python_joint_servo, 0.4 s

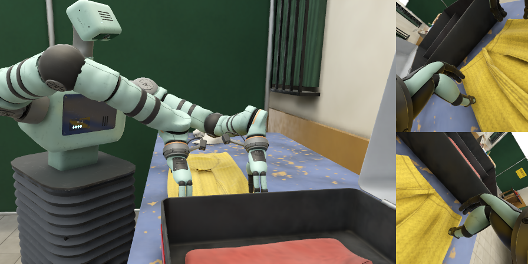R joints 118 26 -107 89 -133 97 -80, 553 -17 49, -1 0 -100, 78 -63 -1, 46, tips 13 10 105, 18 68 106, 3 69 105. L joints 66 44 -35 80 91 -82 17, 644 157 51, -3 1 -100, -73 69 3, 47, tips 12 -10 105, 18 -69 105, 3 -69 106. Torso joints 168. Base. Camera 994 -491 352, -63 75 -19, 76 65 2
right.servo_j([2.055, 0.446, -1.865, 1.560, -2.316, 1.696, -1.396])
right.gripper.move(0.046)
right.move_thumb(0.013, 0.010, 0.105)
right.move_index(0.018, 0.068, 0.106)
right.move_middle(0.003, 0.069, 0.105)
left.servo_j([1.160, 0.760, -0.614, 1.388, 1.591, -1.434, 0.292])
left.gripper.move(0.047)
left.move_thumb(0.012, -0.010, 0.105)
left.move_index(0.018, -0.069, 0.105)
left.move_middle(0.003, -0.069, 0.106)
torso.move(0.168)
base.move(0.000, 0.000, 0.000)

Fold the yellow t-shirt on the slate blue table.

right.servo_j([2.054, 0.445, -1.865, 1.560, -2.317, 1.696, -1.395])
left.servo_j([1.253, 0.621, -0.626, 1.168, 1.586, -1.396, 0.113])
